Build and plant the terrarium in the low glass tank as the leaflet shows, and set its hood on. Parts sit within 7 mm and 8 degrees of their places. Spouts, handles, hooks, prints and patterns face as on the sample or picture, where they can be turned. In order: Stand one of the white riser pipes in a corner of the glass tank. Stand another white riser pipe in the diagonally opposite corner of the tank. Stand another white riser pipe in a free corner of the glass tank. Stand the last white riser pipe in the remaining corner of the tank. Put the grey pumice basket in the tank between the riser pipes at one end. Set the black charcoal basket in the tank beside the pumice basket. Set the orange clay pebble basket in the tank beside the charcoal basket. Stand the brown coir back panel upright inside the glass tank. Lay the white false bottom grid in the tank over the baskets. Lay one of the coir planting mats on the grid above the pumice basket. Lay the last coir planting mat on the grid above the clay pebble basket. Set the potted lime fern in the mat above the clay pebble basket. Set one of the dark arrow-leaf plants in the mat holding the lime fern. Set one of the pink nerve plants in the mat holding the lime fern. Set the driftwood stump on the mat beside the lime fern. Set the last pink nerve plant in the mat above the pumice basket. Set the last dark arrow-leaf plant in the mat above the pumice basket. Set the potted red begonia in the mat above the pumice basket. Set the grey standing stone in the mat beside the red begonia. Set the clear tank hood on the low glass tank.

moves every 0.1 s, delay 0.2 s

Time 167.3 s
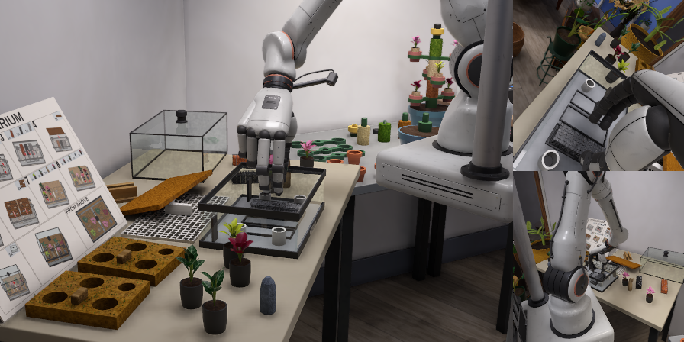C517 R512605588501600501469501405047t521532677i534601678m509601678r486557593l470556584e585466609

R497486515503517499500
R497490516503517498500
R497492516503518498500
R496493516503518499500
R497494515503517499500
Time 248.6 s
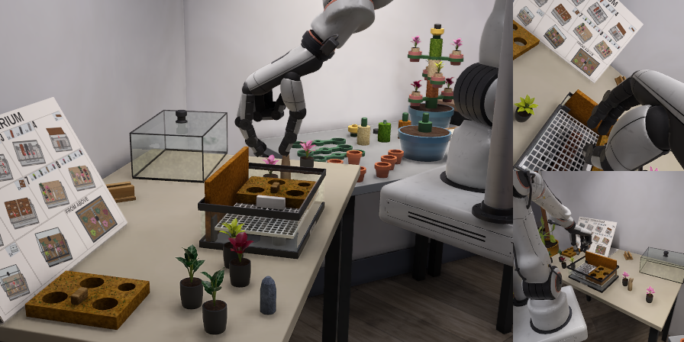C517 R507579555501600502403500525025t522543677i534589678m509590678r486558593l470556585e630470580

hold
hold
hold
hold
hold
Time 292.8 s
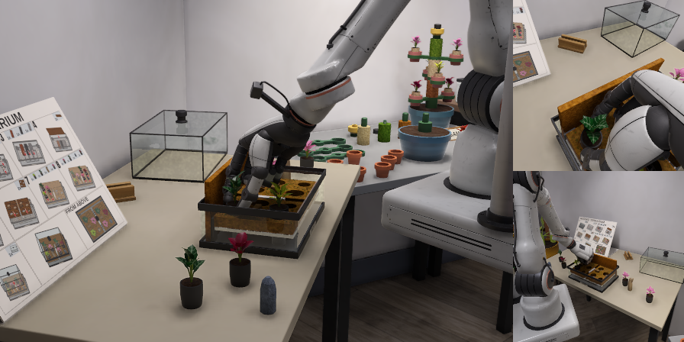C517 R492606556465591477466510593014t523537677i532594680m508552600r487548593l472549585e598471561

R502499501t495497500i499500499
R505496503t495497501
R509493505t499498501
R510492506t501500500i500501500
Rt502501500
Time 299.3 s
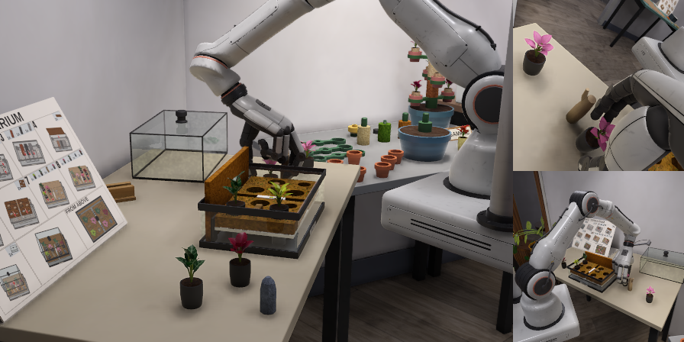C517 R509616632501600500599499485062t521525677i533608678m509608677r486557594l470555584e556499594

hold
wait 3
R501499499
hold
hold
hold
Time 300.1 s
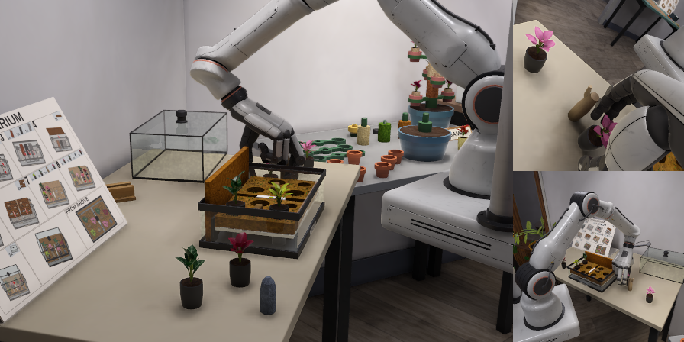C517 R509617631500600500599500485062t521525677i533608678m509608677r486557594l470555584e555499594

Rt500505500i500495500m500496500
hold
Rt500505500i500495500m500496500
Rt500504500i500495500m500496501
Rt500504500i500495500m500496501
Rt500504500i500495500m500495500
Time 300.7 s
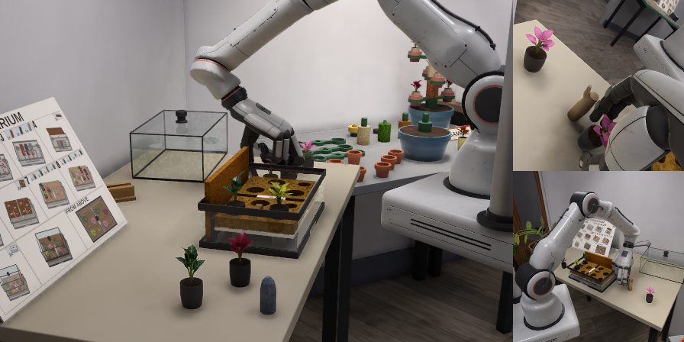C517 R509617631500600500599500485052t521530677i533602678m509604678r486557594l470555584e555499594

Rt500504500i500495500m500494500
Rt500505500i500495500m500494500
Rt500505500i500495500m500495500
Rt500505500i500495500m500494500
Rt500505500i500495500m500494500
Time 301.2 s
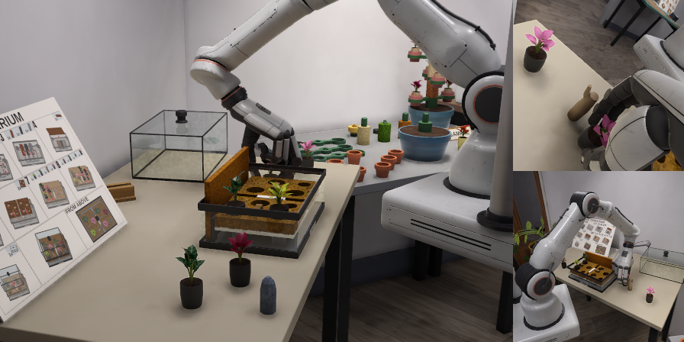C517 R509617631500600500599500485037t522536677i533594678m509595678r486557594l470555584e555499594

Rt500500499i500499500m500494500
Rt500503499i500498499m500499499
Rt500508498i500497499m500498498r500501498l500500498
Rt501513498i499495499m500497498r500500496l501500496
Rr500500496l501501496
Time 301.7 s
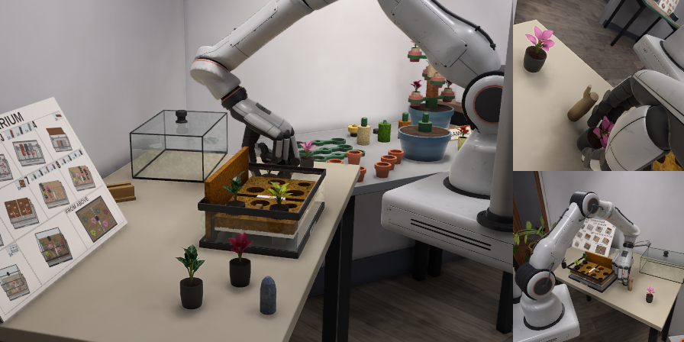C517 R509617631500600500599500485031t521538677i534590678m509590678r486557594l470555584e555499594

Rm499495498r500500496l501501496
Ri499494498r500500496l501501496
Rr500500496
Rr500501496l500501497
Rr500501496l500501497
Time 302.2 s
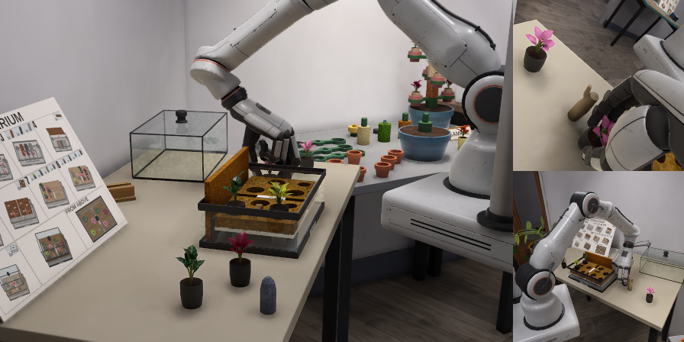C517 R509617631500600500599500485029t521540677i533590678m509591678r486557587l470557578e555499594

R502494500
R502486500r499501497l500501497
R501477500
R501470500
R501465497r500502498l500501499
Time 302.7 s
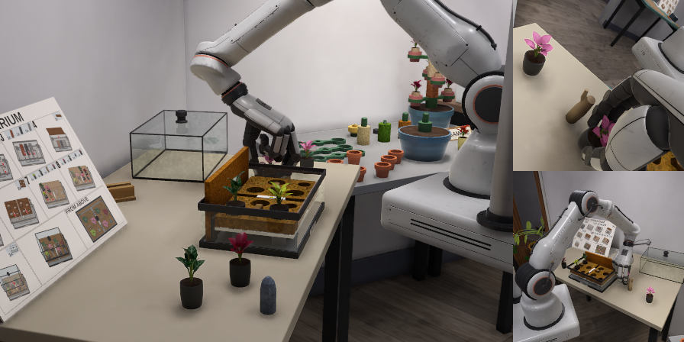C517 R509613631500600500599500485029t521540677i533590678m509591678r486558582l469558573e556498593

R500459493500498500500
R499458483500495499500
R497460470500494499500r499502499
R496468459500493499500
R496476453500492499500
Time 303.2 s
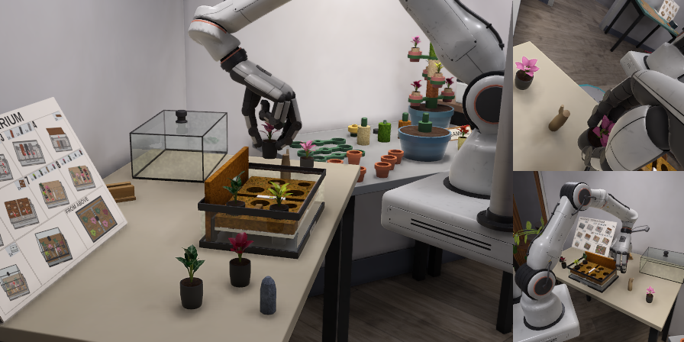C517 R509593626500600500599500490029t521540677i533590678m509591678r486560580l469559572e563490589

R496484450500491499500
R496489448500491500500
R496495448500492500500
R496500448499492500500
R496504451499492500500
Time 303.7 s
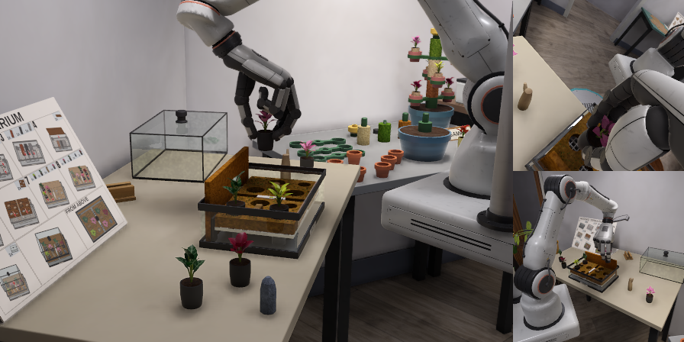C517 R505582600500600501600500506029t521540677i533590678m508591678r485561579l469560572e568484576

R497508456499493500500
R497512463499494500500
R497516469498495500500
R498518475499496500500
R499520482499497500500
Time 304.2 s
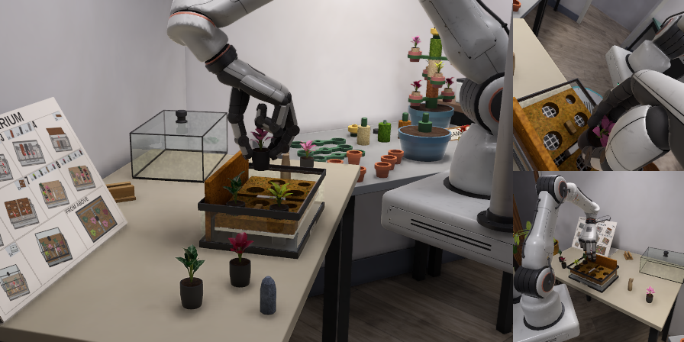C517 R503587575501600501598499519029t521540677i533590678m508591678r485561579l469560572e567484565

R500520487499498501500
R501518494499498501500
R501511498t500510497m500496499
R501504500
R501500500
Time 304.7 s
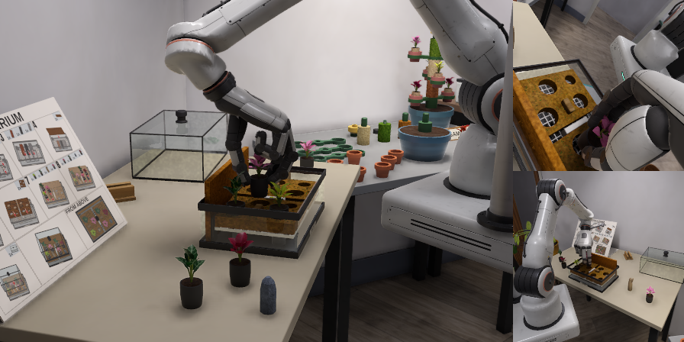C517 R502598568501600501597499524029t521540677i533590678m508591678r485561579l469560572e562487561

hold
hold
R501499501
R502500502
hold
R502501502
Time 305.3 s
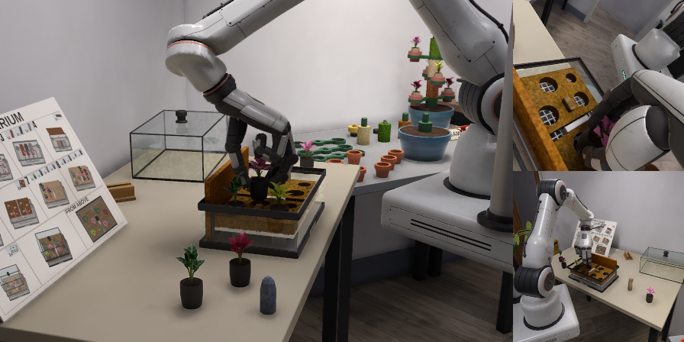C517 R502598568500600500597500524029t521540676i533590678m509591678r485561579l469560572e562487561

hold
R502502501
R502504500
R501506500
R501507500
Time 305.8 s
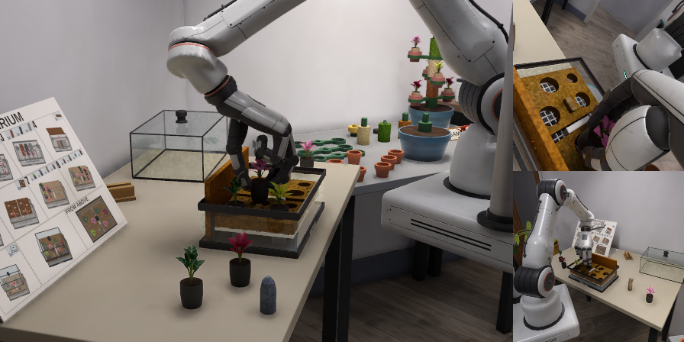C517 R502600568500600500597500524029t521540676i533590678m509591678r485561579l469560572e562487562

R501507500
R501507500
R501506501
R501504501
R501503500
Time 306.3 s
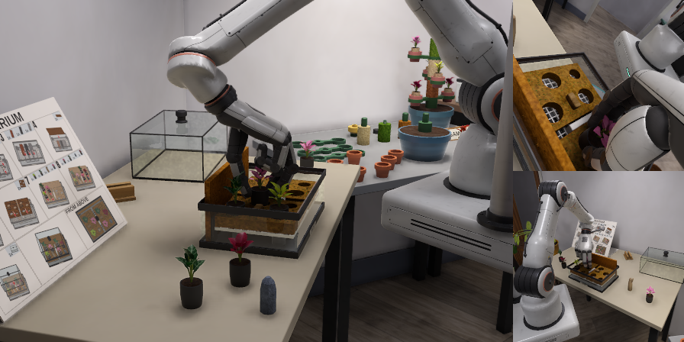C517 R502604568501600500597499524029t521540676i533590678m509591678r485561579l469560572e560488561

R501502500
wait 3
Rt501505499i500497499m500498499
Rt501500500i500499500m500499500
Rt500499500i500501500m500501500
Rt500499500i500502500m500502500
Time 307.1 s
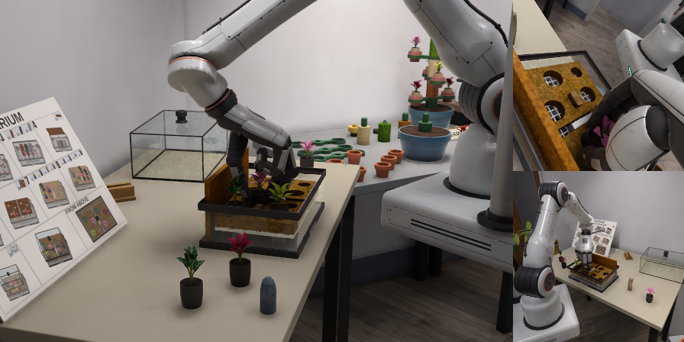C517 R502606568500600500597499524030t521540676i534590678m509591678r485561579l469560572e560489561

Rt500498500i500503500m500503500
Rt500497500i500503500m500503500
Rt500492500i500509500m500509500r500498505l501498504
Ri500509500m500509500l500498504
Ri500507500r500497509l501497508
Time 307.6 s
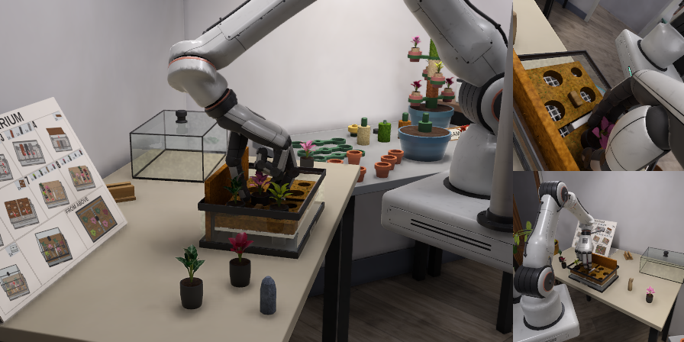C517 R502606568500600500597500524036t521537677i534594678m509594678r485561579l469560572e560489561

Rr500499506l500499505
Rr500500505l501500504
Rr500500503l501500502
Rr500500503l501500502
Rr500500503l500500502
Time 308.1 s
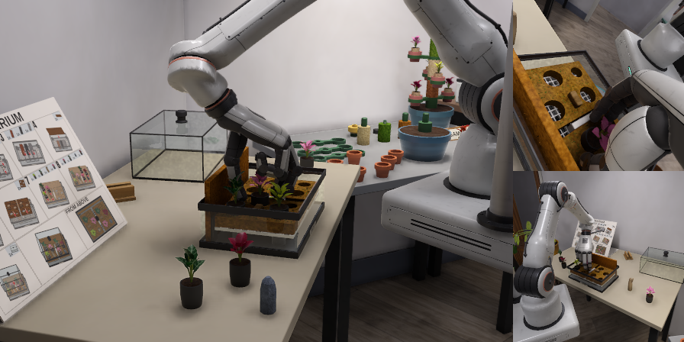C517 R502606568500600500597500524052t521530676i534603678m509603678r486558589l469556580e560489561

Rr500499502l500500502
Rr500499502
Rl501499501
R501495500l501499501
R501489500
R501482500
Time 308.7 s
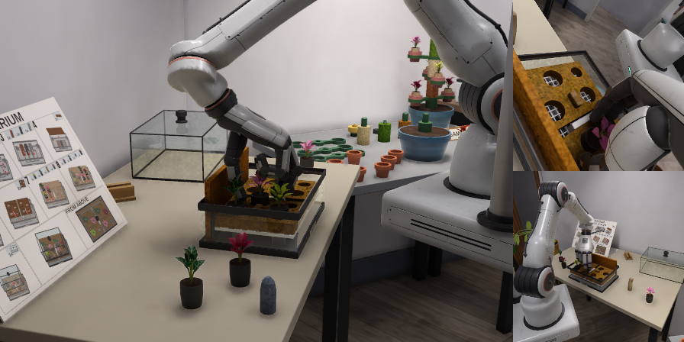C517 R502606568500600500597500524052t521530676i534603678m509603678r486557594l469556584e560489561

R501476500
R501475501
R501478502
R502485502
R501493501
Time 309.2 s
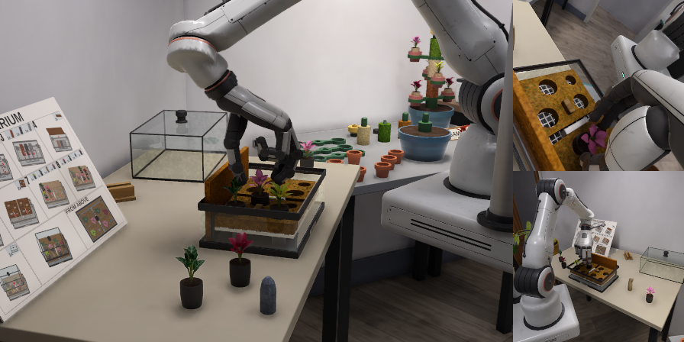C517 R502596568500600500597500524052t521530676i534603678m509603678r486557594l470555585e564486562

hold
hold
hold
Rt500510500i496492500m496493502r500494498l502496498
Rm497487496
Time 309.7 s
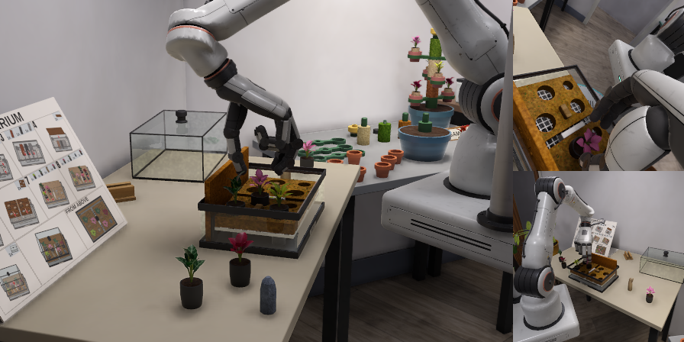C517 R502592569500600500597500524052t521530676i534603678m509603678r486557594l470555585e565485562

Rm499487495r501494498l502497499
Rm501487495r501496500l502498502
Rm501487494l502498502
Rm500488494r500498500l502498502
Rm500488493
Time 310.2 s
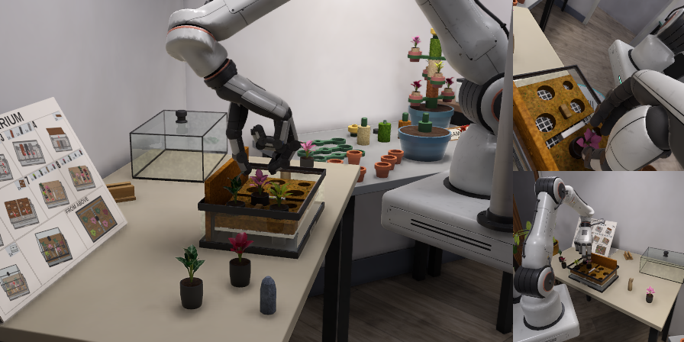C517 R502592569500600500597499524031t521539677i530595678m506588674r487550593l471551584e565485562

Rm500488493
Rm501489492l501500501
Rm501489492
Rm500490491
Rm500490491
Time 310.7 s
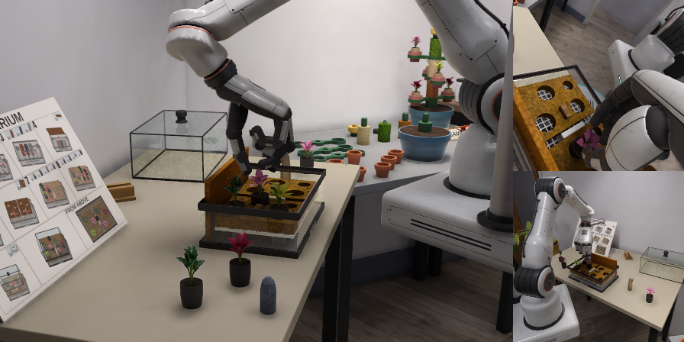C517 R502592569500600500597499524020t521540677i530595678m507567663r487548594l472549585e565485562

R502498502m501491491
R504494512m500491490
R506490524m500492490
R509489536m500492490
R512491546500500499500m500493490
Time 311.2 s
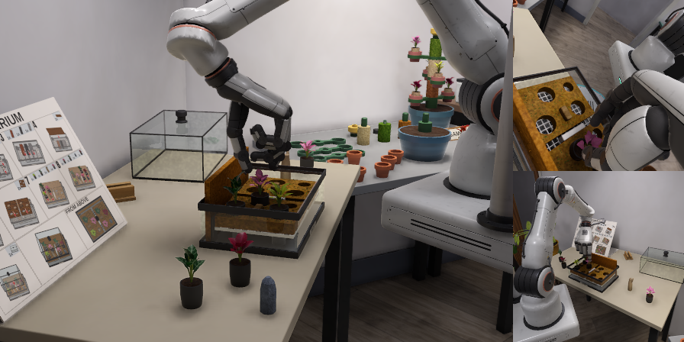C517 R503591571500600501597500524012t521540677i530595678m508551647r487548594l472549585e566484563

R513494550m500493490
R513497552501499499500m500495491
R513499552502499499500m500497493
R512500552m501498494
R513502553m501499494
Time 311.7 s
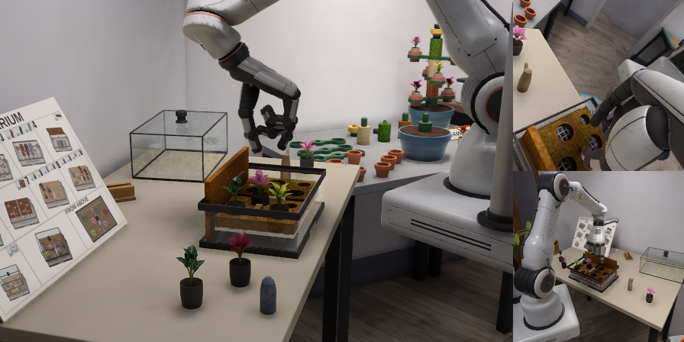C517 R509587595501600499597499525009t522538677i530595678m507542635r487548594l472549585e571481571

R513504551501500499500m500499494
R512507549502499499500m500499494
R511509546502499499500m500499494
R510512542m500500495
R509514535m500500495
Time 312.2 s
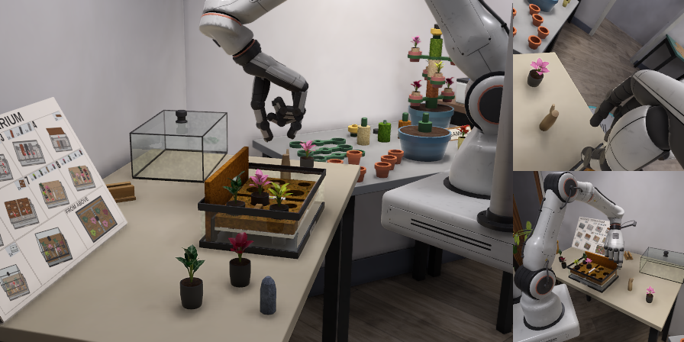C517 R515589623502600500597498525009t522538677i530595678m508541627r487548594l472549585e572482580

R507515523m500500495
R504513512m500501495
R502508504m500501496
R501501500501500500500m500501496
Rm500501496
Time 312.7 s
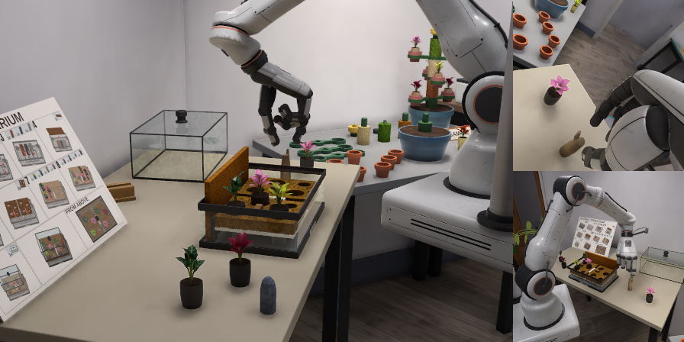C517 R519597640503600501597497526008t521539677i530595678m508542619r487548594l472549585e569485587

R501499500m500501496
R501500500
R501503500500503500500m500501498
R501508499500506500500m500501498
R501518499500505500500m500501498
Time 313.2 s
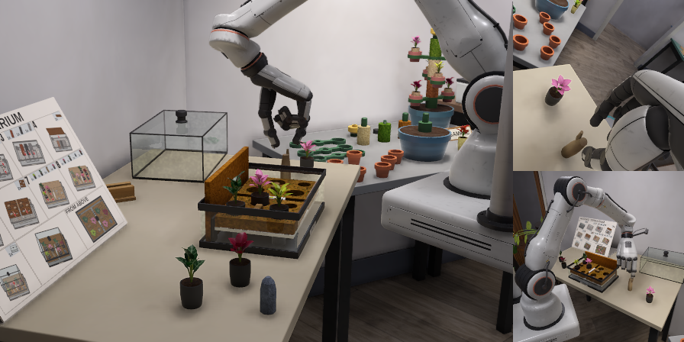C517 R519597640503600501597497526009t521539677i530595678m508544613r487548594l472549585e569485587

R501525500m500501498
R501524500500501500500m500501498
R501520499m500501498
R502515500m500501498
R502510500m500501498
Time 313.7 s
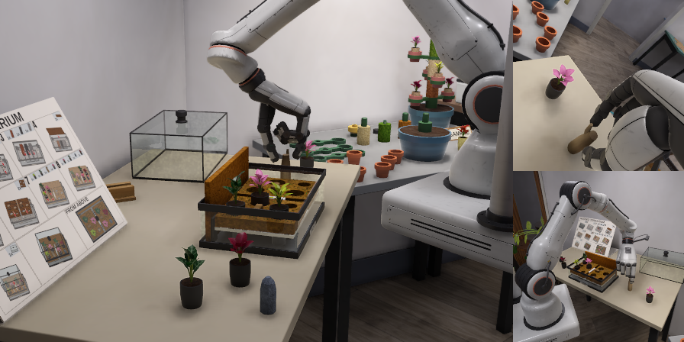C517 R519607640504600501598496519010t521539677i530595678m508545610r487548594l472549585e564490590

R502505500m500502498
Rm500502498
R501499500m500502498
Rm500501497
Rt500506500i500496500m500501497
Ri501496500m500501497
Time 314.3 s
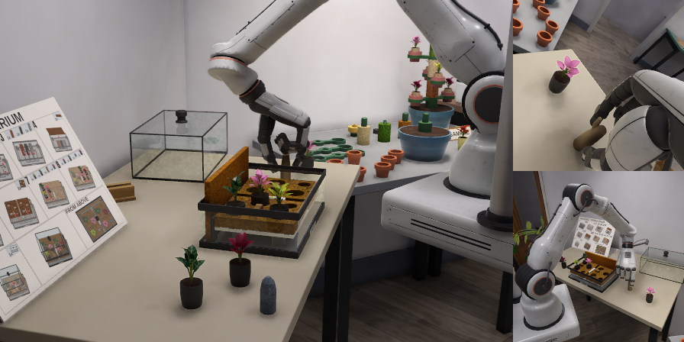C517 R519613640504600501598496519011t521539677i530595678m508548605r487548594l472549585e562491591

Ri501496500m500502498
Ri501496500m500502498
Ri500496500m500502498
Ri500496500
Ri500495500
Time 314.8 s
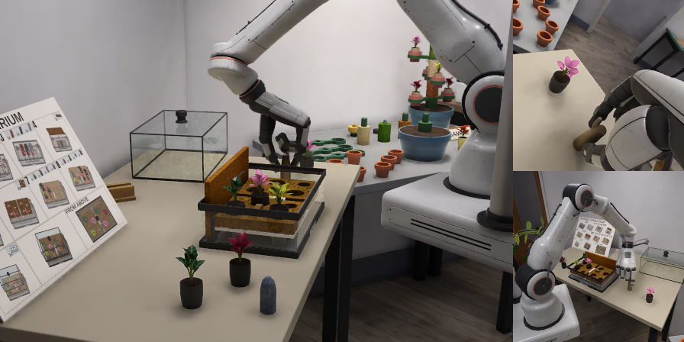C517 R519613640504600501598496519004t521545677i531589678m508551601r487548594l472549585e562491591

Ri500495499
Ri499495499
Ri499494499
Rt501502499
Rt501504499
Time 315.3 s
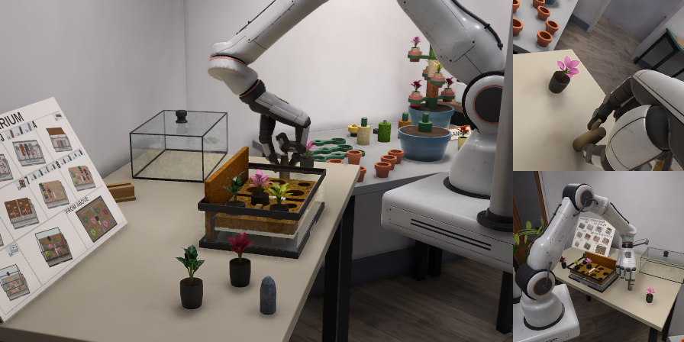C517 R519613640504600501598496519003t521544677i530584678m508552600r487548594l472549585e562491591

Rt502506499
R501498500t502508499
R501491499
R501482499
R501475497500499501500
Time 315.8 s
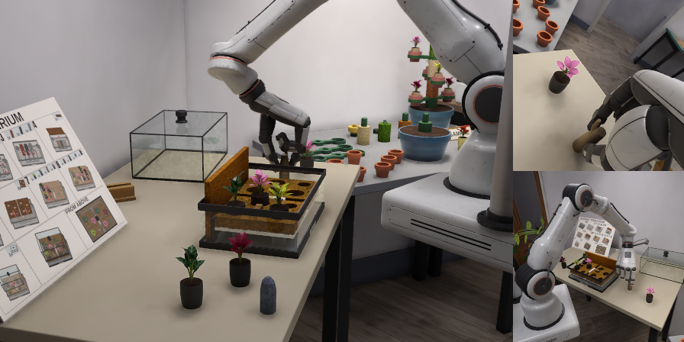C517 R519612640504600501598496519002t521545677i530584679m508552600r487548594l472549585e562491591

R501471493
R501468486500498500500
R501466478500498499500
R501467468500498499500
R500470461500497499500
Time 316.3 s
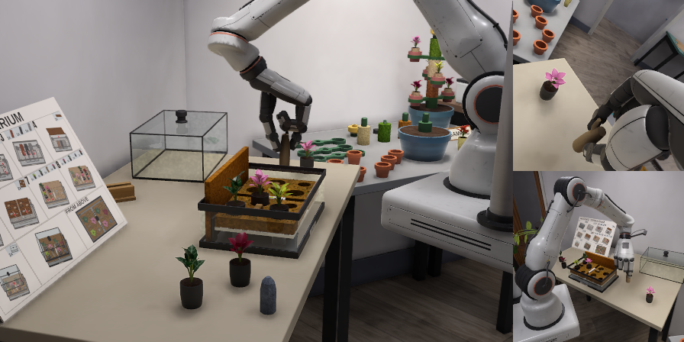C517 R519597635503600501598497522002t521545677i530584679m508552600r487548594l472549585e568485587

R501475455500496499500
R501481453499497500500
R501486451499497500500
R500489449499496499500
R500492450499497499500
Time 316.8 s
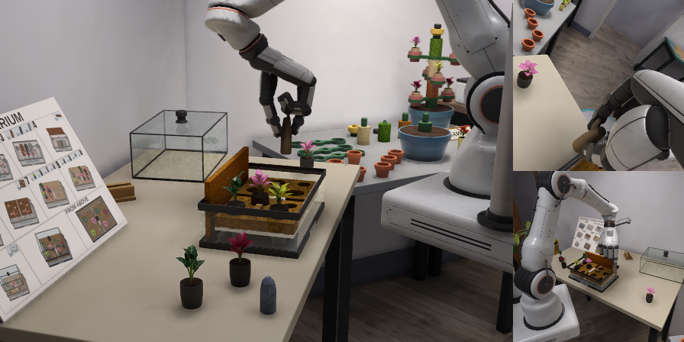C517 R518583612503600502596497527002t521545677i530584679m508552600r487548594l472549585e577478576

R501495450499497500500
R501499452499497500500
R501502454499497500500
R500504457
R500506461499498500500
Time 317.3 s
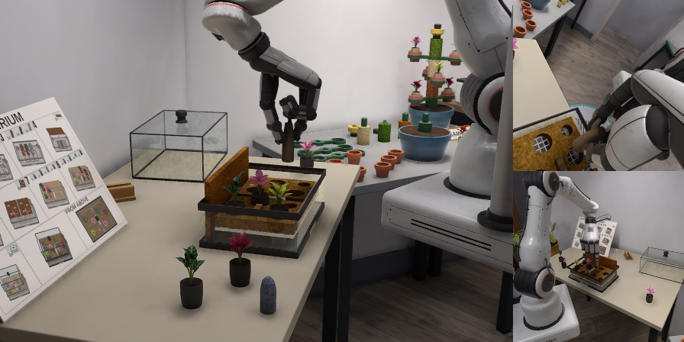C517 R518581585503600503594496534002t521545677i530584679m508552600r487548594l472549585e581476567

R500510467
R501513472498498500500
R501516479
R501519485
R500519493499500500500
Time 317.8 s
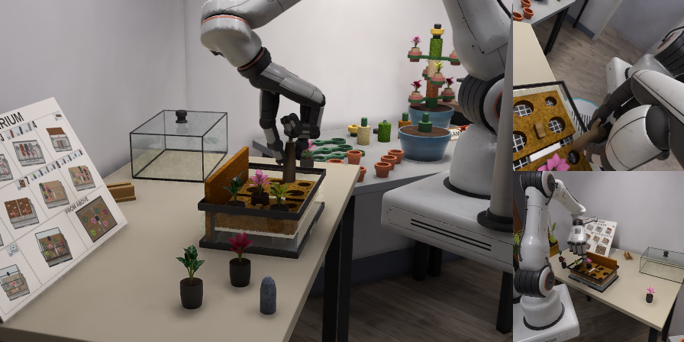C517 R518586566503600503593496537002t521545677i530584679m508552600r487548594l472549585e579477561

R500516499
R501509501
hold
hold
hold
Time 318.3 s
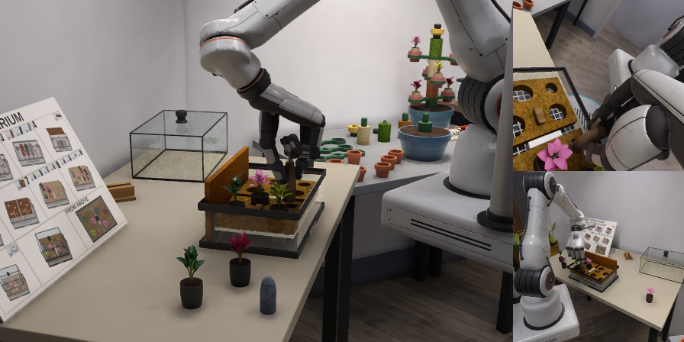C517 R517594563504600502593496537002t521545677i530584679m508552600r487548594l472549585e574479559

hold
R501500500
R502501501500501500500
R502502501
R502502501500501500500
R502502501500501500500
R502503501
